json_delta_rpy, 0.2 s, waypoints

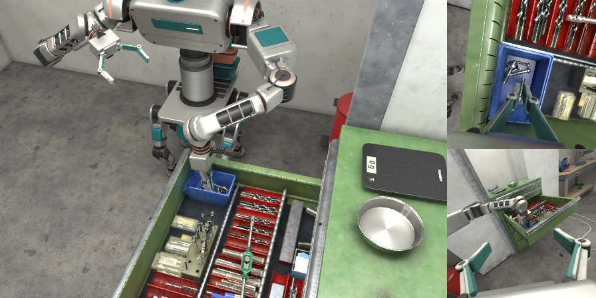R 517 -51 1030, 42 84 -34, 88 -47 -8, 144. L 716 287 727, 9 10 -99, 100 -1 8, 8. Camera 1572 629 1879, -66 -22 -72, -29 96 -2

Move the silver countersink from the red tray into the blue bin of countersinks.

{"right": {"position": {"x": 0.0, "y": 0.1, "z": -0.1}}, "left": {"position": {"x": 0.8, "y": 1.2, "z": -11.0}, "rotation": {"roll": 0.0, "pitch": -0.1, "yaw": 0.0}, "grip": 0.00}}
